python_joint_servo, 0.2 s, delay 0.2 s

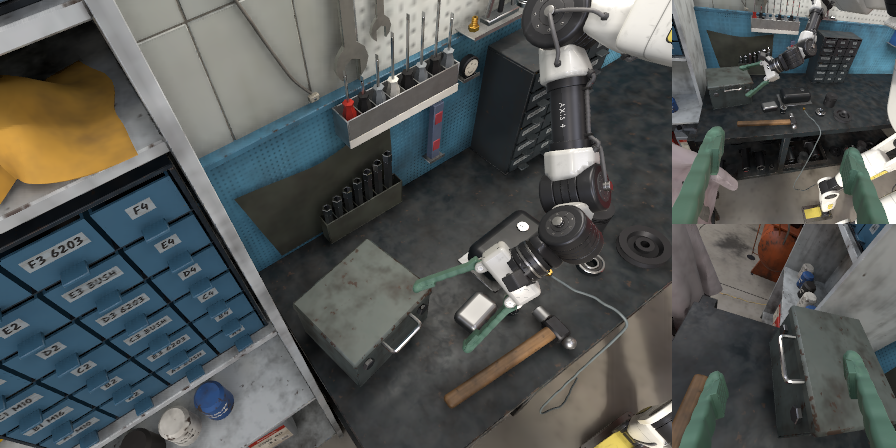R joints 65 80 -101 127 35 -56 -143, 486 -491 203, 77 -22 -60, 15 -85 51, 123. L joints 93 45 -55 108 -66 36 -123, 466 86 489, -25 -85 -47, -96 29 -2, 124. Torso joints 514. Camera 756 -269 950, -24 -55 -80, -84 54 -12
right.servo_j([1.131, 1.389, -1.756, 2.210, 0.608, -0.979, -2.501])
right.gripper.move(0.123)
left.servo_j([1.626, 0.791, -0.960, 1.882, -1.147, 0.631, -2.151])
left.gripper.move(0.124)
torso.move(0.514)

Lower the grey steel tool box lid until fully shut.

right.servo_j([1.138, 1.413, -1.749, 2.231, 0.573, -0.970, -2.477])
right.gripper.move(0.124)
left.servo_j([1.627, 0.791, -0.960, 1.883, -1.148, 0.630, -2.149])
